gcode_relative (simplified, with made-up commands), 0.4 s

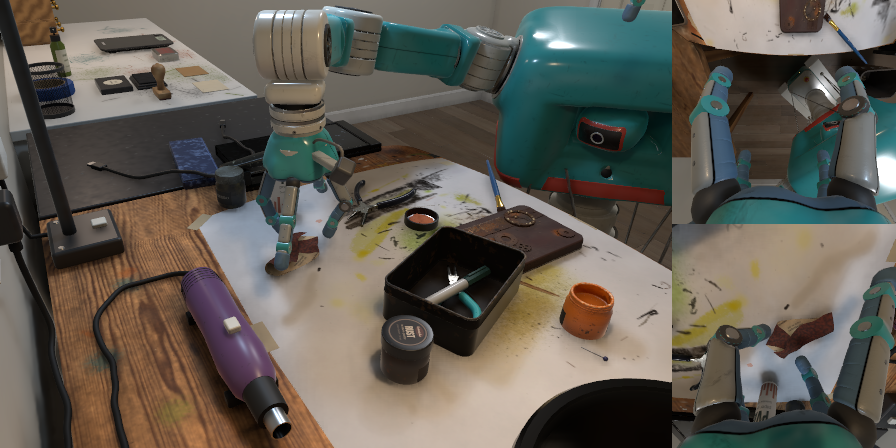R 615 -450 42, 0 4 -100, 6 -100 -4, 43, tips 0 -28 123, 96 0 109, 0 28 124, -92 0 112. L 418 -39 277, 0 0 -100, 0 -100 0, 126, tips 0 73 123, 73 0 123, 0 -73 123, -73 0 123. Camera 1125 -276 369, -83 -22 -52, -26 96 1

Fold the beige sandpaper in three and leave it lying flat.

T1 G91 G1 X20.1 Y-6.5 Z1.2 A-5.5 B0.4 C12.4 S42.7
T1 M100 (ring) -0.8 0.0 -0.9
